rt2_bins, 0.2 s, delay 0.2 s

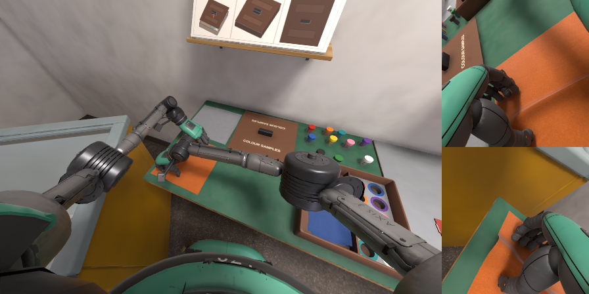R 391 270 15, 0 0 -100, 26 97 0, 56, tips 15 12 124, 21 83 125, 4 82 125, -12 83 122, -28 86 109. L 540 198 15, -1 0 -100, 24 97 -1, 60, tips 16 -11 124, 21 -85 125, 4 -87 125, -12 -86 122, -28 -89 109. Base. Head 8 46. Camera 118 10 561, 62 10 -78, 14 -99 -1

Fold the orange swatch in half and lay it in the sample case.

0 128 128 128 128 128 128 67 128 128 128 128 131 127 129 131 127 128 130 128 128 130 127 128 128 128 128 128 128 47 128 130 127 128 127 128 129 127 127 128 127 128 128 125 127 128 128 128 128 128
